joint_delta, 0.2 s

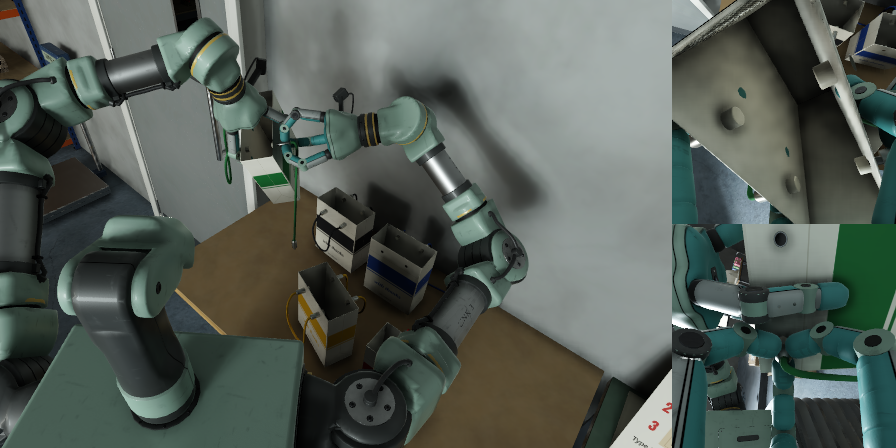R joints 86 41 -53 93 -71 73 -51, 518 -55 1360, 3 96 -28, -9 -28 -96, 6, tips 0 -11 132, 9 5 132, -11 6 132. L joints 123 16 -90 84 -109 99 -44, 561 0 1334, 42 -19 -89, 6 -97 24, 72, tips 0 52 146, 33 -22 145, -33 -24 146. Torso joints 453. Base. Camera -170 -163 1801, 73 0 -68, 5 -100 6

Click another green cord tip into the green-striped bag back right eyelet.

R500502500500500501500494t500501500i499500500m501500500 L499502500501500500498485t500491499i498506499m504503499 B500500500
